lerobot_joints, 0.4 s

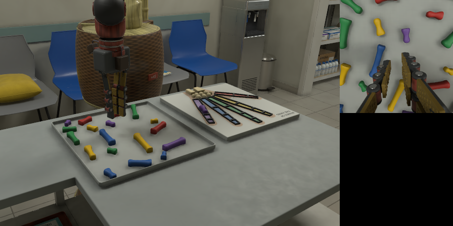R joints 47 30 30 82 1 38 -49, 456 -454 897, 1 0 -100, -2 100 0, 20. Torso joints 278. Base. Camera 1137 -1062 1289, -57 72 -40, 78 63 2
{"j1.pos": 47.1, "j2.pos": 30.5, "j3.pos": 29.9, "j4.pos": 81.6, "j5.pos": 0.6, "j6.pos": 37.6, "j7.pos": -48.6, "grip.pos": 15, "t1.pos": 278.2, "forward.pos": 0.0, "left.pos": 0.0, "turn_left.pos": 0.0}

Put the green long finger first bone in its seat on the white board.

{"j1.pos": 54.1, "j2.pos": 37.2, "j3.pos": 27.7, "j4.pos": 74.4, "j5.pos": 0.0, "j6.pos": 39.9, "j7.pos": -39.9, "grip.pos": 15, "t1.pos": 278.1, "forward.pos": 0.1, "left.pos": -0.1, "turn_left.pos": 0.0}
